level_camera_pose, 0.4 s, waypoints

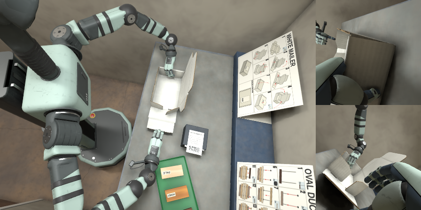R 34 839 173, 17 79 60, 20 -62 76, 52, tips 12 7 105, 17 71 105, 4 71 105, -11 72 102. L 129 910 586, 36 91 -20, 39 5 92, 3, tips 13 -33 103, 14 -50 104, 3 -48 105, -10 -47 102. Base. Camera 1744, 5 92 38, 100 -5 0
R508710293517579560520438576052t500500500i500500500m500500500r500500500 L532728397536591480539505592003t500500500i500500500m500500500r500500500 B500500500

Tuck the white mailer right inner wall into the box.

R512709297518585550517448583036t501514499i500492500m500496500r500496500 L532728396536591480539505592000t502472485i503518492m501509496r500503499
